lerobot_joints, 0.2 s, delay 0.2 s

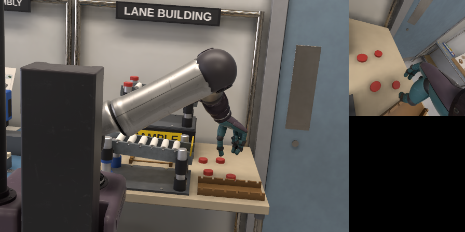R joints 89 59 72 95 -95 52 69, 476 -407 961, 0 0 -100, 58 -82 0, 45, tips 15 17 124, 24 76 125, 6 77 125, -10 40 66, -22 39 59. Torso joints 681. Camera -931 -210 1408, 97 -1 -23, 1 -100 7
{"j1.pos": 88.8, "j2.pos": 58.7, "j3.pos": 71.8, "j4.pos": 95.2, "j5.pos": -94.9, "j6.pos": 52.5, "j7.pos": 68.5, "grip.pos": 46, "thumb_x.pos": 14.9, "thumb_y.pos": 17.0, "thumb_z.pos": 124.2, "index_x.pos": 23.8, "index_y.pos": 76.5, "index_z.pos": 125.4, "middle_x.pos": 6.0, "middle_y.pos": 76.6, "middle_z.pos": 124.9, "ring_x.pos": -9.7, "ring_y.pos": 40.5, "ring_z.pos": 65.9, "little_x.pos": -21.6, "little_y.pos": 39.1, "little_z.pos": 59.3, "t1.pos": 681.3}

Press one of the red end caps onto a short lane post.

{"j1.pos": 88.0, "j2.pos": 65.9, "j3.pos": 67.3, "j4.pos": 92.7, "j5.pos": -101.0, "j6.pos": 45.2, "j7.pos": 64.1, "grip.pos": 46, "thumb_x.pos": 15.0, "thumb_y.pos": 17.1, "thumb_z.pos": 124.3, "index_x.pos": 23.5, "index_y.pos": 76.4, "index_z.pos": 124.7, "middle_x.pos": 6.0, "middle_y.pos": 76.5, "middle_z.pos": 124.9, "ring_x.pos": -9.7, "ring_y.pos": 40.4, "ring_z.pos": 65.1, "little_x.pos": -21.1, "little_y.pos": 39.1, "little_z.pos": 58.6, "t1.pos": 681.6}
